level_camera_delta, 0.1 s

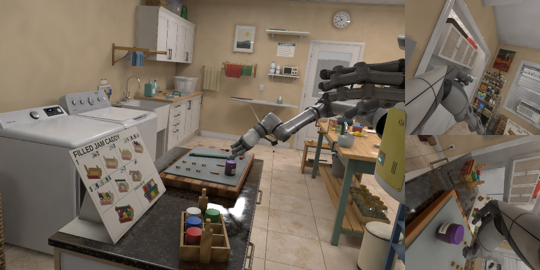R 172 392 1300, -65 71 27, -38 0 -93, 40, tips 12 12 134, 16 89 136, 6 47 80, -11 44 71. L 221 30 469, -76 34 56, 65 40 64, 104, tips 9 10 133, 25 -112 135, 6 -113 135, -11 -113 131. Base. Camera 1465, 2 23 97, 100 -9 0

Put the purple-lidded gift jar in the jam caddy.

R500509505500500500499t500500500i500500500m500500500r500500500 L500500500 B500500500
